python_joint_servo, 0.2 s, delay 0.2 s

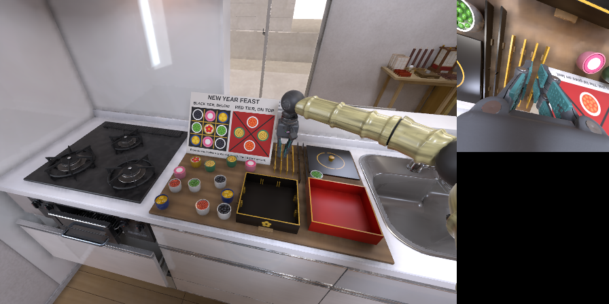R joints 94 32 84 81 94 86 -126, 874 -137 103, -1 0 -100, 10 100 0, 14. Torso joints 642. Base. Camera 136 10 653, 78 10 -61, 13 -99 0
arm.servo_j([1.634, 0.564, 1.460, 1.406, 1.645, 1.507, -2.205])
arm.gripper.move(0.014)
torso.move(0.642)
base.move(0.000, 0.000, 0.000)

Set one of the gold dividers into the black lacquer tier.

arm.servo_j([1.613, 0.559, 1.449, 1.381, 1.632, 1.481, -2.225])
